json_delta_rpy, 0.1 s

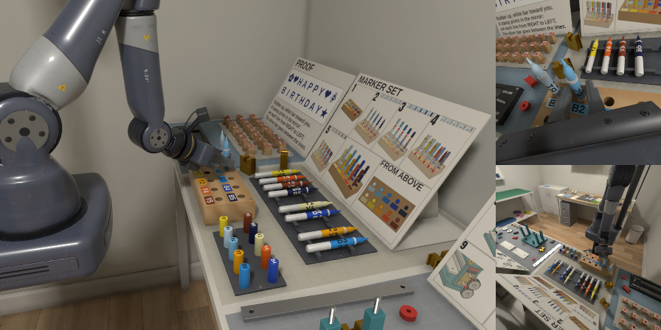R 444 171 77, 79 35 -51, 41 -91 0, 26. Base. Camera 247 -653 441, 27 87 -41, 96 -29 2

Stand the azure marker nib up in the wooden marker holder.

{"arm": {"position": {"x": -1.3, "y": -0.9, "z": 1.5}}}
